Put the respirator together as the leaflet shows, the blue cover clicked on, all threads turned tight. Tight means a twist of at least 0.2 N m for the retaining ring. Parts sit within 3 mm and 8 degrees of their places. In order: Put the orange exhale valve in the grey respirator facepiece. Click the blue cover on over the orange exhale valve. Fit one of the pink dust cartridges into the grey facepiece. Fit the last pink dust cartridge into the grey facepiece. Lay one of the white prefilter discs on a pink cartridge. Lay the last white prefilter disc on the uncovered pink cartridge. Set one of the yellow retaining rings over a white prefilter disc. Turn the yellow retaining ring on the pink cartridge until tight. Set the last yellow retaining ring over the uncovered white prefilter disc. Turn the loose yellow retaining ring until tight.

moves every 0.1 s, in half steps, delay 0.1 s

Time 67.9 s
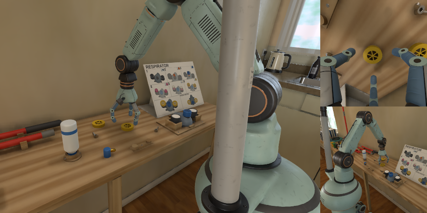C522 R467598441500600500421500561095t500444646i548528646m452528646e514470407

hold
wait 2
R502520500t500512500i490494500m511494500
R506540500
R504542502t500511500i490494500m511494500
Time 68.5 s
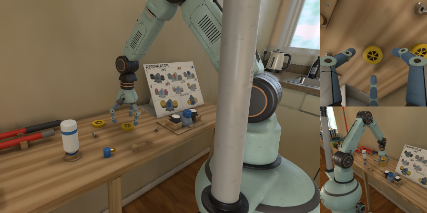C522 R467599441500600500421500561092t500446647i547527647m453527647e513471408

R502532500t500511500i490494500m510494500
R500518500t500511500i490494500m510494500
R500510500t500512498i485491497m515491497
Rt500504500i497498500m503498500
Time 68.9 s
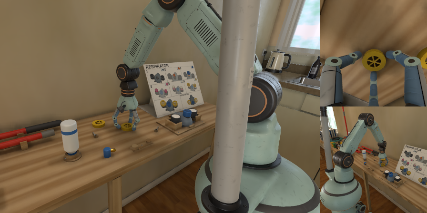C522 R468606441500600499421500561061t500462647i534520647m467519647e510475410

R500500500t500510497i488493496m511493496
Rt500521493i475486489m524486489
Rt500529488i466480481m534481481
Rt500526490i469481484m531483484
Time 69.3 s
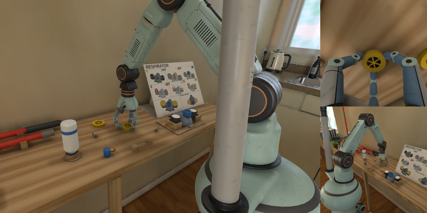C522 R468607441500600500421500561052t500466646i530517646m471516646e510475410

Rt500523491i472483486m528484486
R502496500t500519493i476485490m523486490
R504472502t500518494i478486491m521488491
R512446506t500517494i479487491
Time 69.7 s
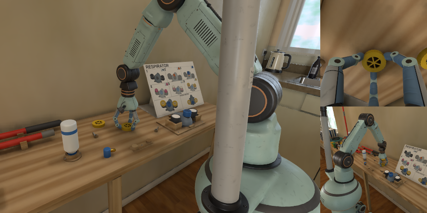C522 R468606441500600500421500561051t500467646i530517646m472516646e510475410

R532432512t500516494i479487492m520489492
R552426519i480487492m519489492
R572438527
R582452533500498500500t500517494i479487491m520488492
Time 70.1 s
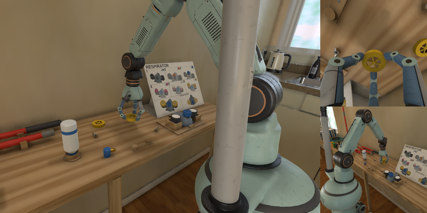C522 R475593443500600500421500561051t500466646i530517646m472516646e519466407

R591466537t500518494i477486491m521488491
R593476537t500519493i477486490m522487490
R597484537
R597488537500498498500m521488491
